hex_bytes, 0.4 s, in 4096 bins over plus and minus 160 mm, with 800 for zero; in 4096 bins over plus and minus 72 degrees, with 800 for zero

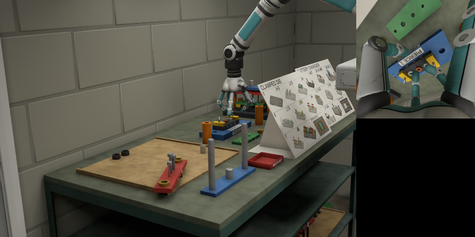R 227 432 1890, 1 100 0, -81 1 59, 45, tips 0 -36 138, 113 -37 129, 17 23 133, -16 22 133, -113 -37 129. Base. Camera 544, -1 23 97, 100 4 0

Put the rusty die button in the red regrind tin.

7609277747FC8047F8C6C8008078097FD80D8037DE7E07F28147E57F1800800800800800800
